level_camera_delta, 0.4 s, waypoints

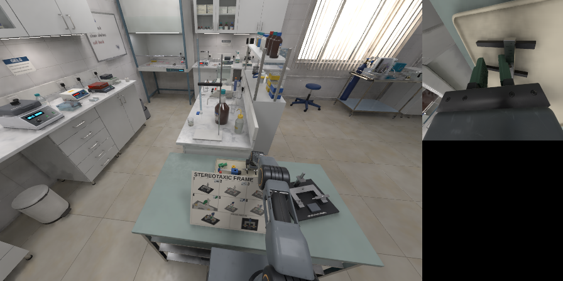R 292 798 681, 6 91 40, -12 40 -91, 24. Base. Camera 830, 0 63 77, 100 0 0

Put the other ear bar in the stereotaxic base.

R489483481479500503505 B500500500
